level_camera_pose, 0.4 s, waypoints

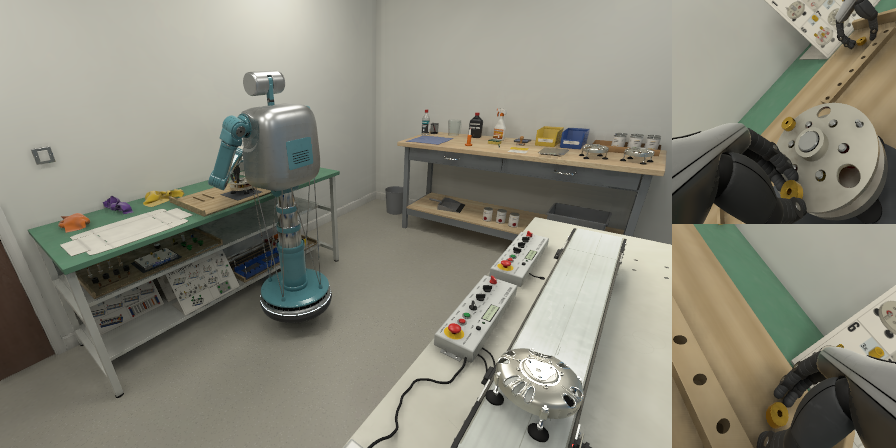R -580 712 2572, 0 100 0, -93 0 36, 38, tips 15 20 124, 23 73 125, 7 74 125. L -667 631 2166, 0 100 0, 66 0 -76, 17, tips 15 -30 124, 24 -61 125, 6 -63 125. Base. Camera 739, -2 41 91, 100 4 0
R355678893500600500407500536038t500500500i500500500m500500500 L333658791500600500566500424017t500500500i500500500m500500500 B500500500

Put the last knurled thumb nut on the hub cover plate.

R355678893500600500407500536031t500505500i500497500m500496500 L333659791500600500566500424003t501490498i499506498m500505498
